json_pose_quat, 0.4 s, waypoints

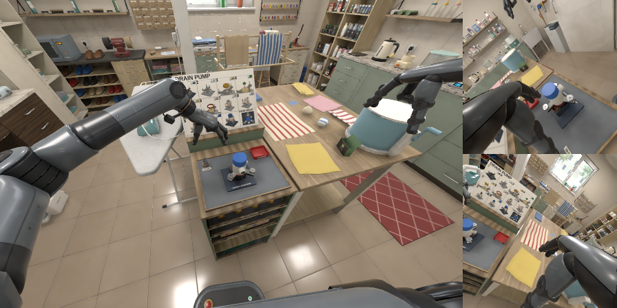R 421 -436 418, 0 0 -100, 100 0 0, 96, tips 17 -13 122, 29 106 123, 6 107 125, -13 40 67. L 594 25 225, -1 0 -100, -1 100 0, 96, tips 17 12 122, 29 -105 124, 6 -106 125, -13 -40 67. Base. Head -6 46. Camera 130 -9 620, 70 -8 -71, -11 -99 0
{"right": {"position": [0.421, -0.436, 0.418], "rotation": [0.000, 0.707, 0.707, 0.000], "gripper": 0.096, "thumb": [0.017, -0.013, 0.122], "index": [0.029, 0.106, 0.123], "middle": [0.006, 0.107, 0.125], "ring": [-0.013, 0.040, 0.067]}, "left": {"position": [0.594, 0.025, 0.225], "rotation": [0.003, 0.004, -1.000, -0.001], "gripper": 0.096, "thumb": [0.017, 0.012, 0.122], "index": [0.029, -0.105, 0.124], "middle": [0.006, -0.106, 0.125], "ring": [-0.013, -0.040, 0.067]}, "base": [0.000, 0.000, 0.000], "head": [-0.111, 0.794]}

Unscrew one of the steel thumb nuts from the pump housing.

{"left": {"position": [0.646, -0.011, 0.183], "rotation": [0.000, -0.053, -0.999, 0.000], "gripper": 0.069, "thumb": [0.017, -0.002, 0.124], "index": [0.027, -0.085, 0.125], "middle": [0.006, -0.086, 0.125]}, "base": [0.000, 0.000, 0.001], "head": [-0.113, 0.794]}
